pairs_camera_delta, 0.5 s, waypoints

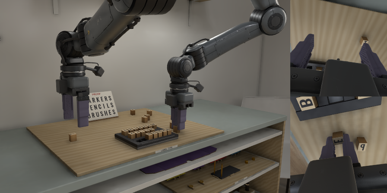R 119 103 932, -1 98 18, -60 -14 78, 19. L -200 63 746, -1 98 18, -61 -14 78, 94. Base. Camera 296, 0 -98 -17

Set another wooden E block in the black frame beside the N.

R: position x=-2 y=-19 z=-5 rotation rx=+0.0 ry=-0.1 rz=+0.1 grip=-10 | base forward=+0 left=+0 turn_left=+0.0
